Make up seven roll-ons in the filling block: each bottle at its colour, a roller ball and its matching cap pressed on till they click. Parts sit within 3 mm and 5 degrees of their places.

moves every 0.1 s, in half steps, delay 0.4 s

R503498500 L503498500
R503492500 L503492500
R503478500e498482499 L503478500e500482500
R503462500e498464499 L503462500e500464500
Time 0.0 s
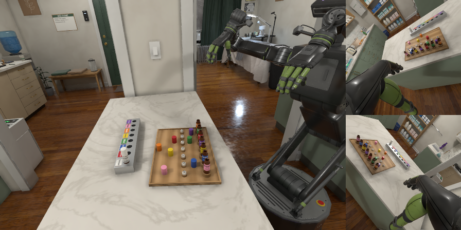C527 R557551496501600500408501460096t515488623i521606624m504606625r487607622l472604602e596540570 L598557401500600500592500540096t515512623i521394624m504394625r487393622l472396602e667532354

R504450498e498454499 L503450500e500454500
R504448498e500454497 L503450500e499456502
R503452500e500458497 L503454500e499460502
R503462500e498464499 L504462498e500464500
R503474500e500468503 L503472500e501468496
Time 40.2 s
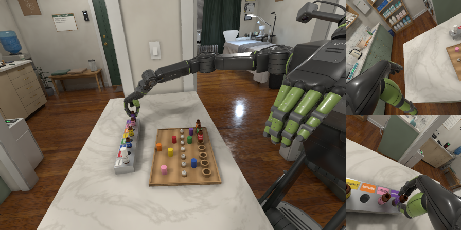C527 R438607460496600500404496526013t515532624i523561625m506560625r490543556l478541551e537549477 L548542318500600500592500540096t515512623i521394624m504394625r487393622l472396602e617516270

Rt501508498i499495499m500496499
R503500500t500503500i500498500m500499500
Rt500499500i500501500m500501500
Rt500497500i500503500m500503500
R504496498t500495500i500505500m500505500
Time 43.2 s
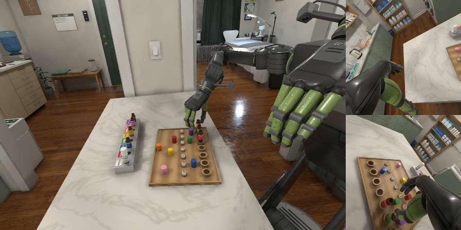C527 R518599414497600498423496436046t515516624i524577625m506577625r490541565l479539560e561544504 L548542318500600500592500540096t515512623i521394624m504394625r487393622l472396602e617516270

hold
hold
hold
R502498501
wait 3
R500510500502500501500t500512500i500488500m500488500
R500522500
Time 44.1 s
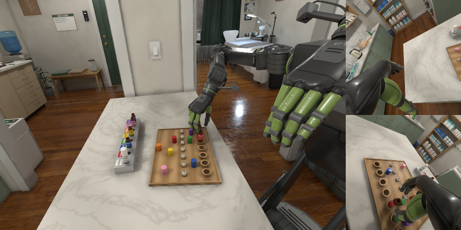C527 R520600412497600497424496435046t515516624i524577625m506577625r490541565l479539560e560544503 L548542318500600500592500540096t515512623i521394624m504394625r487393622l472396602e617516270

R501532498t500511500i500487500m500488500
R503534500t500509500i500494500m500495500
R503528500t500503500i500495500m500495500
R503518500t500503500
R503510500t500501499i500497499m500499499
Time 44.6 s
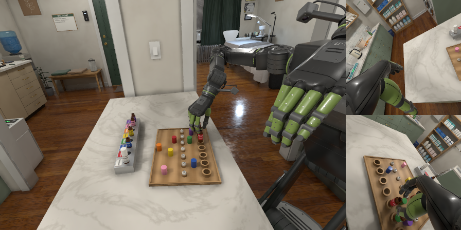C527 R520604413497600498424496435026t515526624i524567626m506567625r490541565l479539560e560545503 L548542318500600500592500540096t515512623i521394624m504394625r487393622l472396602e617516270

Rt501509497i499496498m500497498r500500499l500500498
Rt502515495i499493497m500495497r500500497
R503494500500502500500t502515495m500494498l501500497
R501476498500508500500i499492498m500494498r500500497
R495456496500514500500r500500497l501501498e491486498
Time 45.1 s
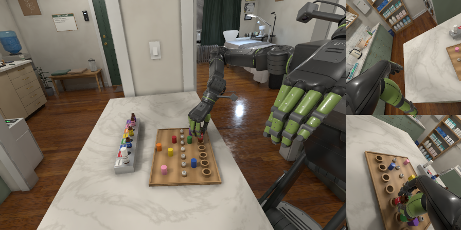C527 R520610413497600498424496435016t515531624i524561625m506562625r490541565l479539560e559546502 L548542318500600500592500540096t515512623i521394624m504394625r487393622l472396602e617516270

R468448492500518500500i498492498l500500498
R440448484500518500500m499493497r500500497l500500498
R419458479500518500500
R406466476500518500500r500501497l500501498
R401472475500518500500
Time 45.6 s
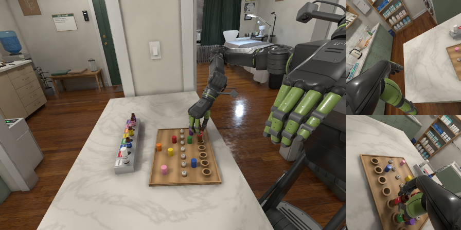C527 R517603412497600498418496443013t515533623i524560625m506562625r490541561l479540555e557544501 L548542318500600500592500540096t515512623i521394624m504394625r487393622l472396602e617516270

R403476476502518501500e451492446
R403478476500518503500t501514496r499501498l500501498e452490442
R401480478500518503500
R401484478500518503500
R400482476500518503500
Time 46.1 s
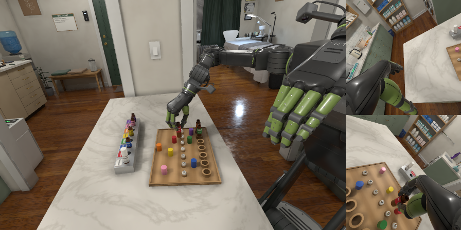C527 R491595406498600499409497458013t515533623i524560625m505561624r490541557l479541553e544543488 L547542318500600500592500540096t515512623i521394624m504394625r487393622l472396602e617516270

R400486476500518503500
R403486476500518503500t501513496m500494498r500501500
R410490477499518502500
R420496480500516503500
R442504488500510503500
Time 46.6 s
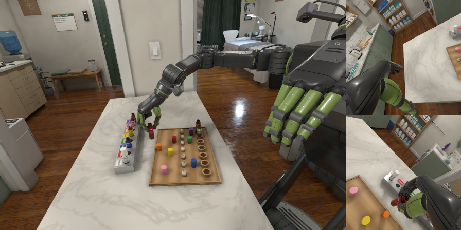C527 R466591400497600499404497472013t515533624i524560625m505561624r490542556l478542551e535542474 L548542318500600500592500540096t515512623i521394624m504394625r487393622l472396602e617516270

R467508493t501512497m500495498
R486506498
hold
Rt501511496i499494498
Rt501510497m501496499
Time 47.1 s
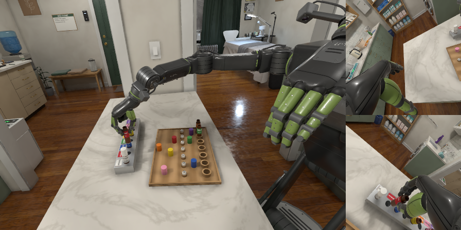C527 R445591395498600499401497484013t515533624i524560625m505561625r490543556l478542551e527542452 L548542317500600500592500540096t515512623i521394624m504394625r487393622l472396602e617516270

R502502501t501509497i499495498
R501526498502500501500
R503548497504500501500
R503552497
R501540498t501511497i499494498m499495498
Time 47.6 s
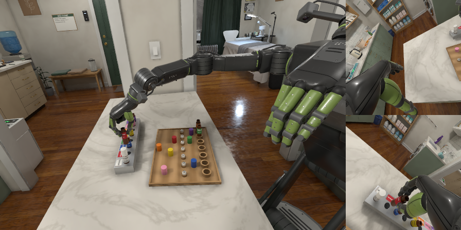C527 R443592395496600499401496484013t515532624i524560625m506562625r490543556l478542551e527543450 L548542318500600500592500540096t515512623i521394624m504394625r487393622l472396602e617516270

R503532500
R504526501
R504528501t501513496i498492498m500494497
R503530500
R503520500
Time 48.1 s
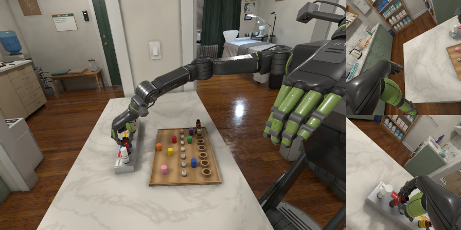C527 R443604394496600501401497484013t515532624i524560625m506562625r490543556l478542551e527547448 L548542317500600500592500540096t515512623i521394624m504394625r487393622l472396602e617516270

R503506500
Rt502512497i499493498m500495499
hold
Rt501509498i499495499m500496499
Rt500503499i500498499m500499499
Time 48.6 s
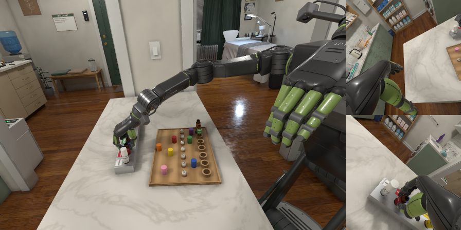C527 R443610394496600501401496484013t514532624i523560625m506561624r490543556l478542551e527551448 L548542318500600500592500540096t515512623i521394624m504394625r487393622l472396602e617516270

R503502500t500499500i500501500m500501500
R503500500t500497500i500503500m500503500
R503496500t500495500i500505500m500505500
R502476501t500484500i500513500m500515500r500500503l500499501
R506452502t500487500i500515500r500499504l501498505
R518434507500494500500i500511500m500509500r500498507l500499504
R534426513500488500500r500499504l500499503
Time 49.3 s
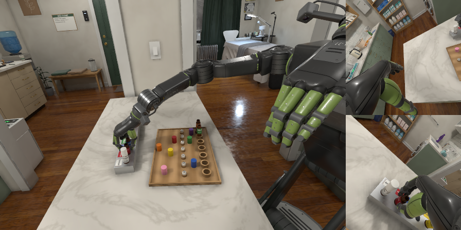C527 R443611394496600501401496484018t514530624i524562626m506564625r490543556l478542551e527551447 L548542317500600500592500540096t515512623i521394624m504394625r487393622l472396602e617516270

R559440523500486500500t501499500r500501503l500500502
R582462532498484499500r500500502
R594480537498484499500r500500502l501500502
R599492538498486499500
R600500536500486497500r500499501l500500502
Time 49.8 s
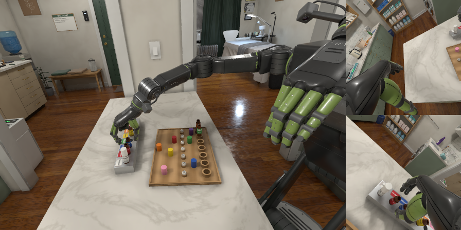C527 R446598396496600501402496480046t514517624i524577626m506577625r490541562l478540555e528545454 L548542317500600500592500540096t515512623i521394624m504394625r487393622l472396602e617516270

R600504536500484497500r500499501
R600506536500484497500r500499501
R600508536501484498500e550494565
R600508536501484498500r500500501
R598508535498484499500
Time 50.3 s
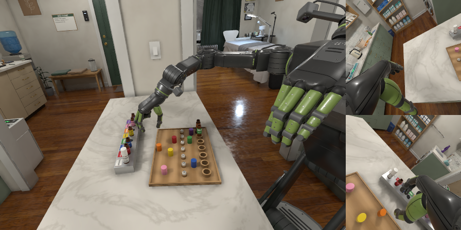C527 R473593406496600500406496465046t515516624i524578626m506577625r490541565l478540558e540544483 L548542318500600500592500540096t515512623i521394624m504394625r487393622l472396602e617516270

R598512535498486499500l501499501
R597512534500486497500
R590514533500484497500
R576516527500484497500
R556518518
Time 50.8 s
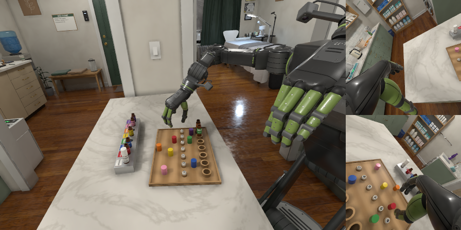C527 R497595415496600499412496453046t515516624i524578626m506577625r490540566l478540559e552543497 L548542318500600500592500540096t515512623i521394624m504394625r487393622l472396602e617516270

R534516510
R516510506
R507502501500500500500
R503498500
hold
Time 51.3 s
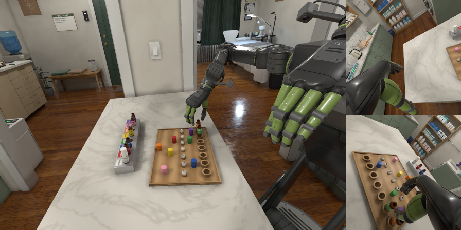C527 R519599423497600498418496443046t515516624i524578626m506577625r490540566l479539560e569543508 L548542318500600500592500540096t515512623i521394624m504394625r487393622l472396602e617516270

R503500500t500506500i500493500m500494500
R503510500t500512500i500487500m500488500
R503522497t500512500i500487500m500488500
R503530497t500510500i500493499m500489500
R501532498t500505500i500494499m500495500
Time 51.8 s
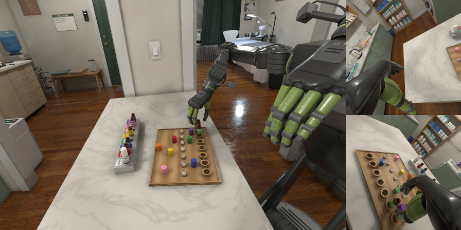C527 R521601424497600498418496443046t515516624i524577626m506577625r490540566l479539560e570542509 L548542318500600500592500540096t515512623i521394624m504394625r487393622l472396602e617516270

R503528500i500496500m500496500
R503518500t500503500
R503508500t500503499i499500499m500498499
R503502500t501509497i499497498m500496498r500500497l500501498
Rt501514495i499494497m500493497l501500497
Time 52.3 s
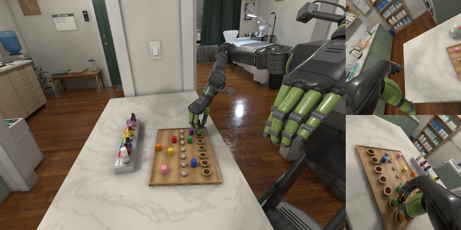C527 R521609424497600498418496443017t515530624i524562625m506562625r490540566l479539560e569543508 L548542318500600500592500540096t515512623i521394624m504394625r487393622l472396602e617516270

R503496500t501514495i499493498r500500497l501500497
R501478498500506500500t501514496i499493498m500492497r500500497l501500497
R494456498500514500500r500500497
R464450496500516500500r500500497l500500498
R433456493500516500500r500500497l500500498
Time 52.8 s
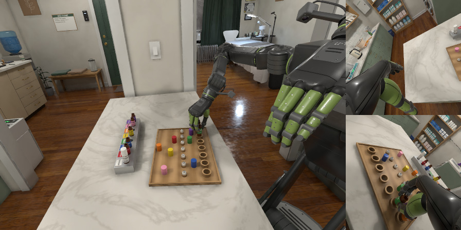C527 R521610424497600498418496443013t516533623i524561625m506561625r490540564l479539558e568544508 L548542318500600500592500540096t515512623i521394624m504394625r487393622l472396602e617516270

R411464491500516500500
R402470489502518501500r500501497l500501498e443498463
R400474489502518501500e441494458
R401476490499516502500
R403478492499516502500r499501499l500501499
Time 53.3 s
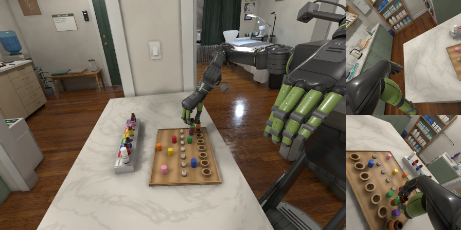C527 R510600423497600498411497454013t516532624i524561625m507560625r490540560l479539554e564543506 L548542318500600500592500540096t515512623i521394624m504394625r487393622l472396602e617516270

R401476490500518503500
R400478489502518501500
R400482489502516501500r500501499l500501499
R400484489500516503500
R400484489500516503500
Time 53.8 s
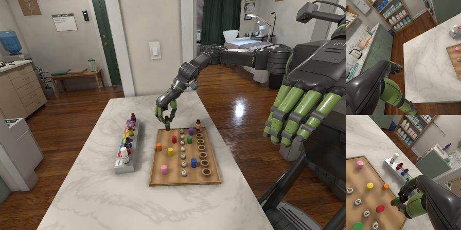C527 R482595420497600499405497468013t516532624i524561625m507560625r490541557l478541552e550543495 L548542318500600500592500540096t515512623i521394624m504394625r487393622l472396602e617516270

R408488491500518503500
R421494491500516503500
R443502494500510503500
R464506496
R486506498
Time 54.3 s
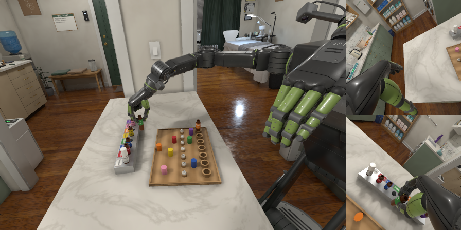C527 R451591417497600500401497485013t516532624i524561625m507560625r490542556l478542551e534542473 L547542318500600500592500540096t515512623i521394624m504394625r487393622l472396602e617516270

hold
R503498500
hold
R503502500
R503522500
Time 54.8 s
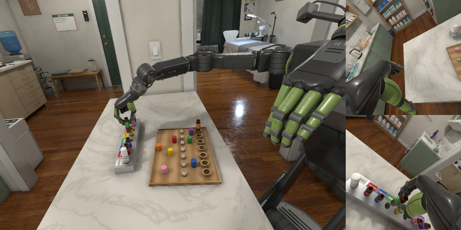C527 R442592417497600500401497490013t516532624i524561625m507560625r490542556l478542551e531543464 L548542318500600500592500540096t515512623i521394624m504394625r487393622l472396602e617516270

R502544501
R502548501
R503540500
R503530500
R503526500
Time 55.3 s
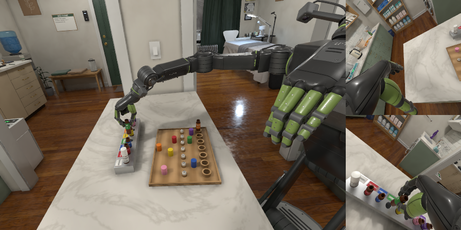C527 R442597417496600500401496490013t516532624i524561625m507560625r490542556l478542551e531545464 L548542318500600500592500540096t515512623i521394624m504394625r487393622l472396602e617516270

R503528500
R503532500
R503520500
hold
hold
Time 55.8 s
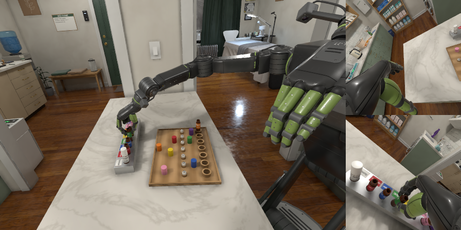C527 R442607417496600500401496490013t516532624i524561625m507560625r490542556l478542551e531550463 L548542318500600500592500540096t515512623i521394624m504394625r487393622l472396602e617516270

hold
hold
R503500500t500510497i499495499m499494498r500501500
Rt500503499i500498499m500498499
Rt500499500i500501500m500501500r500499500
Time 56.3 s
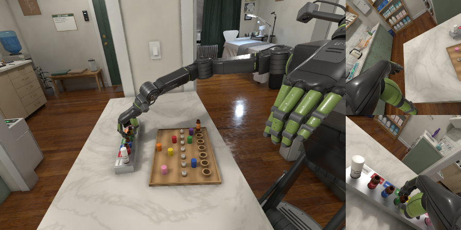C527 R442610417496600500401496490013t516532624i524561625m507560625r490542556l478542551e531551462 L548542318500600500592500540096t515512623i521394624m504394625r487393622l472396602e617516270

R503496500t500497500i500503500m501503500r500499500
R503478500t500495500i500505500m500505500e498484499
R504454501t500484500i501516500m500515500r500499504l500498504
R515430504500494500500t500487500i500513500m500514500l500499503
R532420506500488500500m500510500r500499507l501498506
R558432512500486500500i499502500l501500503
